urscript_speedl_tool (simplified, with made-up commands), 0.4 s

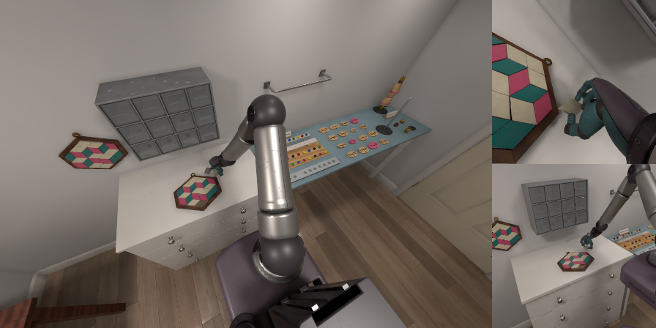R -167 763 561, 0 100 0, -67 0 74, 17, tips 17 24 107, 17 68 108, 7 44 67, -10 41 60, -21 40 54. Base. Camera 797, 0 78 63, 100 0 0

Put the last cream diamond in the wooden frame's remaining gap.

speedl(in_tool([0.157, -0.109, -0.025, 0.01, 0.00, 0.72]), a=5)
rq_move(250)
set_thumb([0.000, 0.000, 0.000])
set_index([0.000, -0.004, -0.001])
set_middle([0.000, 0.003, -0.002])
set_ring([0.000, 0.000, 0.000])
set_little([0.000, 0.000, 0.000])
set_base([0.000, 0.000, 0.000])
